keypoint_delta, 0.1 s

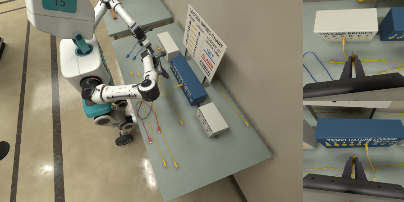R 56 867 668, 49 87 7, 15 -1 -99, 11. L -55 874 937, 35 92 18, 46 -1 -89, 11. Base. Camera 973, -6 88 47, 100 7 0

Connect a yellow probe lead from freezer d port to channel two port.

R492510543496500506498500528 L508520521497500499511500483
